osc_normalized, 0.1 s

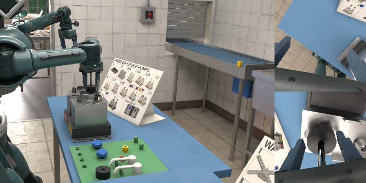R 426 123 188, 0 0 -100, -92 -39 0, 60. L 367 413 317, 15 6 -99, 43 -90 1, 107. Base. Camera 97 -1418 623, 33 90 -28, 94 -34 4

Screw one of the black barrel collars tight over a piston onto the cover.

[0.000, 0.000, 0.000, 0.000, 0.000, 0.036, 0.17, 0.000, 0.000, 0.000, 0.000, 0.000, 0.000, -0.95, 0.000, 0.000, 0.000]
